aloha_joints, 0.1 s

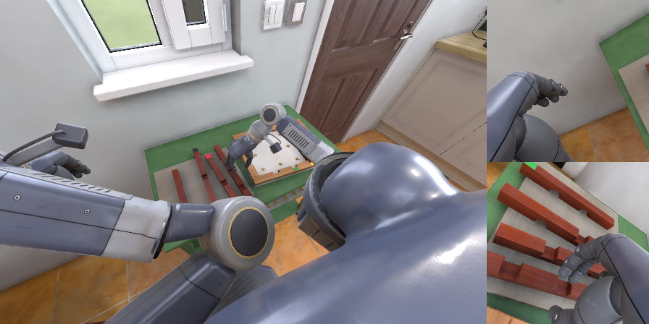R joints 77 54 -76 98 86 -85 -56, 419 -267 839, 0 -1 -100, 34 94 -1, 34, tips 15 22 125, 23 71 126, 7 71 125, -10 40 66, -21 39 59. L joints -71 88 54 119 -79 -97 -42, 419 119 1061, 0 0 -100, -100 0 0, 96, tips 15 12 123, 21 -106 124, 4 -106 125, -13 -107 122, -28 -104 102. Torso joints 516. Base. Camera 94 -46 1370, 50 -36 -79, -58 -81 0
[-1.242, 1.528, 0.934, 2.074, -1.375, -1.690, -0.732, 1.00, 0.015, 0.012, 0.123, 0.021, -0.106, 0.124, 0.004, -0.106, 0.125, -0.013, -0.107, 0.122, -0.028, -0.104, 0.102, 1.340, 0.948, -1.333, 1.703, 1.497, -1.487, -0.976, 0.36, 0.015, 0.022, 0.125, 0.023, 0.071, 0.126, 0.007, 0.071, 0.125, -0.010, 0.040, 0.066, -0.021, 0.039, 0.059, 0.516, 0.000, 0.000, 0.000]

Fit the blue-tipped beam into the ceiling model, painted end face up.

[-1.242, 1.529, 0.933, 2.074, -1.376, -1.692, -0.732, 1.00, 0.015, 0.012, 0.123, 0.021, -0.106, 0.124, 0.004, -0.106, 0.125, -0.013, -0.107, 0.122, -0.028, -0.104, 0.102, 1.254, 0.957, -1.348, 1.645, 1.542, -1.518, -1.117, 0.36, 0.016, 0.021, 0.125, 0.023, 0.071, 0.126, 0.007, 0.071, 0.125, -0.010, 0.040, 0.066, -0.021, 0.039, 0.059, 0.515, 0.000, 0.000, 0.000]
